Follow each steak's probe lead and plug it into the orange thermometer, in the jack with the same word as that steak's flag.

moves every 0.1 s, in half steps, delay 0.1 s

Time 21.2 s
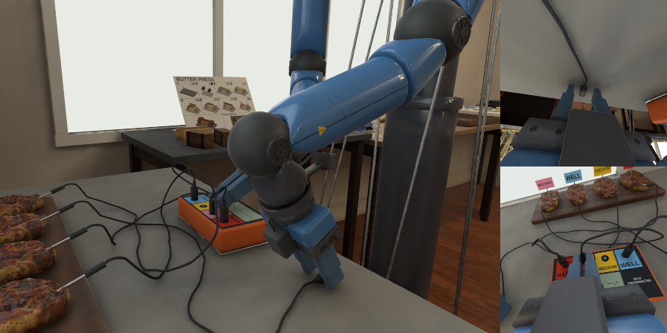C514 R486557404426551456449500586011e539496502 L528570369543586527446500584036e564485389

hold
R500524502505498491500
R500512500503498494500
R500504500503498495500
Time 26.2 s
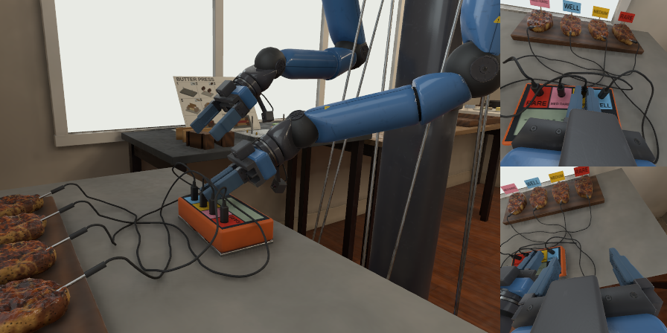C514 R475533455435566462449499586094e574484527 L480557413421550465459500591011e597496412

hold
L500524500
L500512500503502494500
L500506500
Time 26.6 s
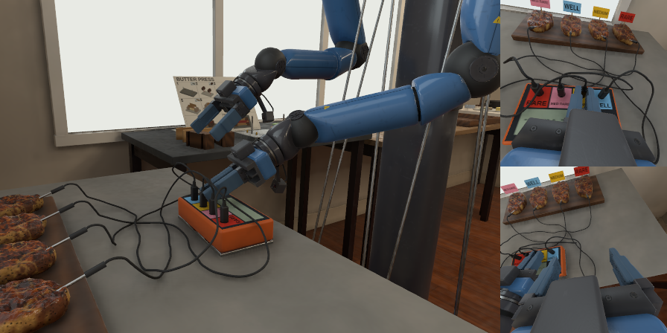C514 R475534455435566462449499586094e574484527 L480557413421550465459500591011e597496413

L500500500502500498500
hold
L500498502
hold
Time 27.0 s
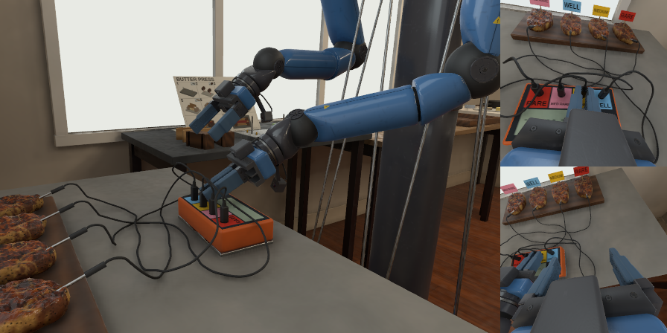C514 R475534455435567462449499586094e574484527 L480556413421551465459500591011e598496412

hold
L500498502500500500515
hold
hold
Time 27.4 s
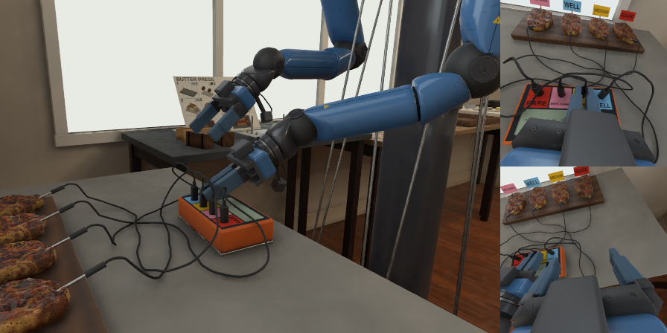C514 R474534455436567462449499586094e574484527 L480556413422551465459500591011e598496412

hold
hold
hold
L506496499
L515486504
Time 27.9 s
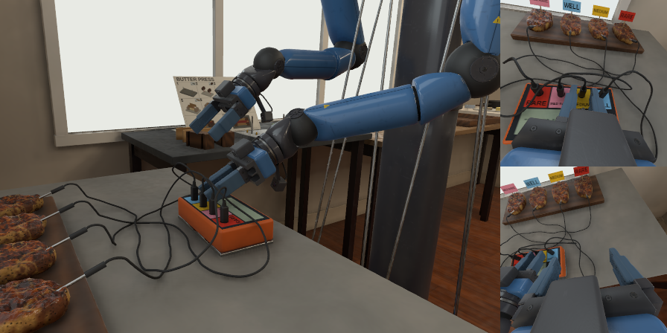C514 R475534455436567462449499586094e574484527 L480556413422551465459500591026e598496412

L526472511501500496500
L534456515503500494500
L541442517503500494500
L543432518503500492500
